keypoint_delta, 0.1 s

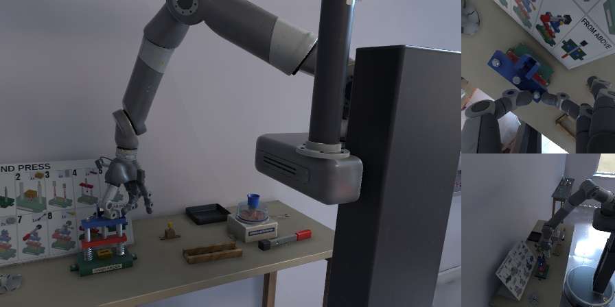R -304 411 1005, -10 99 0, 41 5 91, 14, tips 0 -22 158, 30 101 173, 0 16 159, -30 101 173. Base. Camera 558, 1 20 98, 100 -5 0

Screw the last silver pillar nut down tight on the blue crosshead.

R500500501511501492486499507t500500500i500507496m500501500r500507496 B500500500
